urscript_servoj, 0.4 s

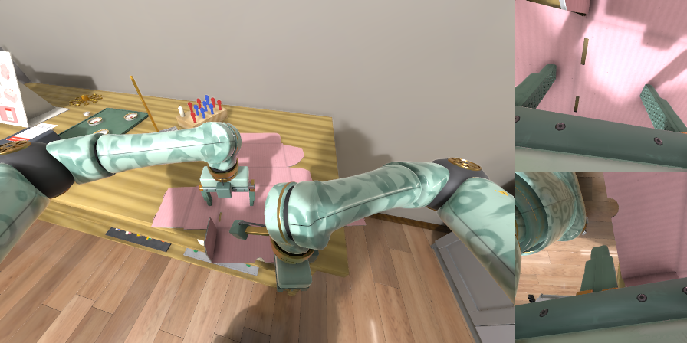R joints 92 21 -85 135 124 -122 63, 325 -52 31, -4 0 -100, 100 2 -4, 0. L joints 99 26 -90 103 116 -107 112, 504 78 15, 1 0 -100, 0 -100 0, 110. Torso joints 176. Base. Head 0 46. Camera 221 0 428, 70 0 -72, 0 -100 0
servoj([1.5982, 0.3726, -1.4827, 2.3479, 2.1572, -2.1277, 1.0995]) # right
rq_move(255) # right
servoj([1.7245, 0.4541, -1.5638, 1.8053, 2.0278, -1.8746, 1.9501]) # left
rq_move(0) # left
set_torso([0.176])
set_base([0.000, 0.000, 0.0000])
set_head([-0.0003, 0.8034])

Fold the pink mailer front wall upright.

servoj([1.5297, 0.3805, -1.5037, 2.3227, 2.0703, -2.1226, 1.0552]) # right
servoj([1.6894, 0.4583, -1.5637, 1.7999, 1.9888, -1.8502, 1.9334]) # left
set_torso([0.175])
set_base([0.000, 0.000, 0.0001])
set_head([-0.0020, 0.8039])
